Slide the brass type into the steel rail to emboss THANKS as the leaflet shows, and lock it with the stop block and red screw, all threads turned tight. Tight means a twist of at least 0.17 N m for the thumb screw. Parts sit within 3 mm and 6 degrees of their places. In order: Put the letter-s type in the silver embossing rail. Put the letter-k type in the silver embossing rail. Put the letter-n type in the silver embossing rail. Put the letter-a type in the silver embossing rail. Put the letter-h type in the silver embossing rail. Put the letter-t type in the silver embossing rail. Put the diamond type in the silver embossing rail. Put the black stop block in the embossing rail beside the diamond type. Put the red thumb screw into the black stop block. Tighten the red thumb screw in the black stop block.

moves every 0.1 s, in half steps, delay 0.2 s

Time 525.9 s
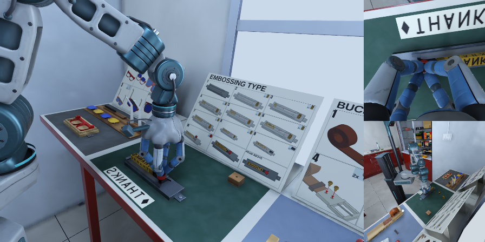C522 R493588373500600500502500600010t500485657i514500656m500514657r486500656e439482348

R500500500500378500500
R500500500500378500500
R500500500500380500500
R500500500500382500500
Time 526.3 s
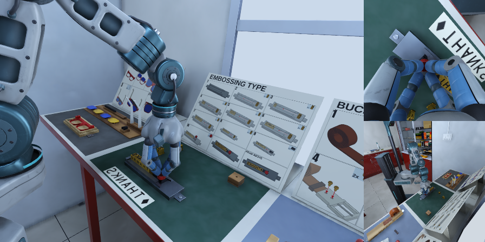C522 R493588373500600500424500565011t500485658i515500657m500515657r485500657e440481346

R500504498500414500500
R500508500
R500508500500528500500
R500504500500584500500
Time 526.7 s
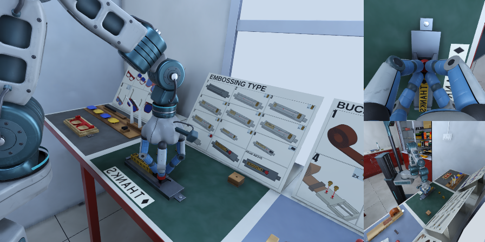C522 R493588373500600500400500491011t500485658i515500657m500515657r485500657e442481345

R500502500500612500500
R500500500500620500500
R500500500500622500500
R500500500500622500500
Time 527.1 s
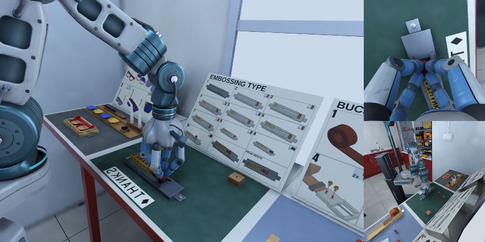C522 R493589373500600500411500547011t500485658i515500657m500515657r485500657e441481346

R500500500498620500500
R500500500498620500500
R500502500500622500500
R500500500500622500500
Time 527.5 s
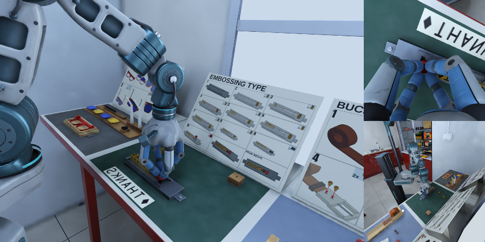C522 R493589373500600500481500598011t500485658i515500657m500515657r485500657e440482348

R500500500500620500500
R500500500500620500500
R500500500500620500500
R500500500500620500500t500499500
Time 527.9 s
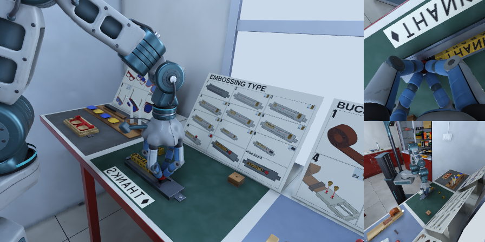C522 R493589373500600500565500576011t500485658i515500657m500515657r485500657e439483349

R498502500500620500500
R500500500500622500500
R500500500500622500500
R500500500500620500500
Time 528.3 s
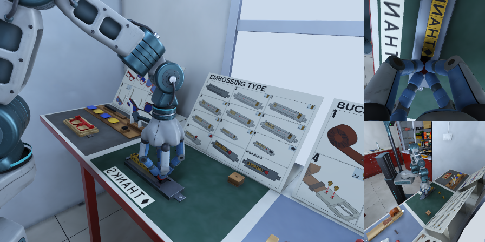C522 R493589373500600500600500498012t500484658i515500657m500515657r485500657e439484349

R500500500500620498500
R500500500500622498500
R500502500500622500500
R500502500500620500500
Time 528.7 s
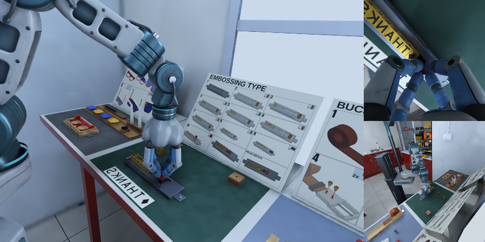C522 R493589373500600500561500421012t500484658i515500657m500515657r485500657e438484350

R500500500500620500500
R498500500500620500500m500501501
R500500500500620500500
R500502500500620500500
